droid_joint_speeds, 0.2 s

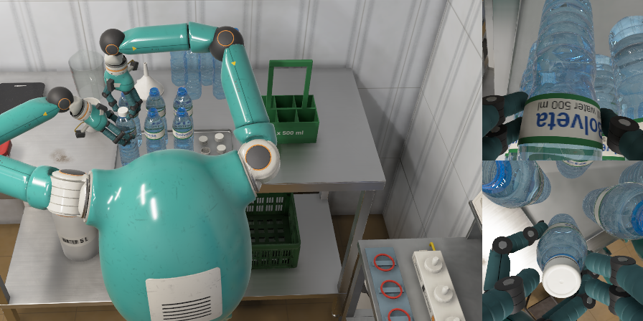R joints 132 28 -87 84 -55 85 30, 374 90 234, 0 0 -100, -63 -77 0, 36, tips 0 -27 145, 12 26 146, -12 26 146. L joints 65 77 -43 129 -73 55 73, 375 93 150, 11 -69 -72, 99 17 -1, 51, tips 0 34 145, 12 -34 147, -12 -34 147. Torso joints 478. Base. Camera -1000 69 1384, 68 -17 -71, -21 -98 3

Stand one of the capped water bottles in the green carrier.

[0.00, 0.01, 0.00, 0.00, 0.00, -0.01, -0.03, 0.71, 0.000, 0.000, 0.000, 0.000, 0.000, 0.000, 0.000, 0.000, 0.000, 0.00, 0.00, 0.00, -0.01, 0.00, 0.00, 0.00, 0.71, 0.000, 0.000, 0.000, 0.000, 0.000, 0.000, 0.000, 0.000, 0.000, 0.000, 0.000, 0.000, 0.00]
